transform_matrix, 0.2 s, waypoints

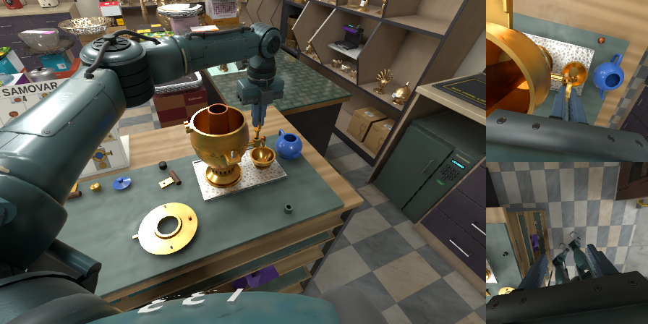R 335 -288 311, -1 0 -100, -57 -82 0, 72. L 610 203 189, 0 1 -100, 69 -72 -1, 7. Base. Head 23 44. Camera 105 32 544, 66 28 -70, 39 -92 0
right matrix: 0.824 -0.567 -0.006 0.335 -0.567 -0.824 0.000 -0.288 -0.005 0.003 -1.000 0.311; gripper: 0.072
left matrix: 0.725 0.689 0.002 0.610 0.689 -0.725 0.013 0.203 0.010 -0.008 -1.000 0.189; gripper: 0.007
base: 0.000 0.000 0.000
head: 0.406 0.769

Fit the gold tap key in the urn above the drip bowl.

left matrix: 0.726 0.688 0.002 0.610 0.688 -0.726 0.012 0.203 0.010 -0.007 -1.000 0.172; gripper: 0.000
